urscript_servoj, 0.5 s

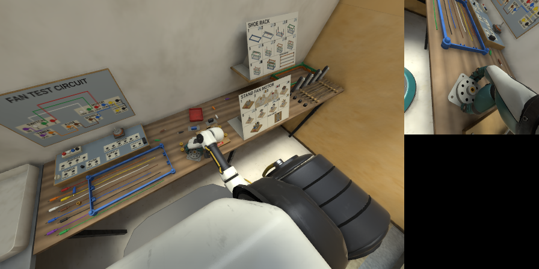R joints 0 6 99 34 -75 -50, 407 -182 820, 0 -1 -100, 64 76 0, 65, tips 15 7 125, 24 87 125, 6 87 125, -10 42 56, -22 42 51. Torso joints 459. Base. Head -29 55. Camera 54 -37 1553, 50 -28 -82, -49 -87 0
servoj([0.0038, 0.1073, 1.7303, 0.5915, -1.3051, -0.8813])
rq_move(83)
set_thumb([0.015, 0.007, 0.125])
set_index([0.024, 0.087, 0.125])
set_middle([0.006, 0.087, 0.125])
set_ring([-0.010, 0.042, 0.056])
set_little([-0.022, 0.042, 0.051])
set_torso([0.459])
set_base([0.000, 0.000, 0.0000])
set_head([-0.5074, 0.9578])

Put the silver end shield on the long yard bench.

servoj([0.0023, 0.1060, 1.7283, 0.5929, -1.3035, -0.8867])
rq_move(64)
set_thumb([0.015, 0.003, 0.124])
set_index([0.024, 0.092, 0.125])
set_middle([0.006, 0.091, 0.125])
set_little([-0.021, 0.041, 0.052])
set_base([0.000, 0.000, -0.0003])
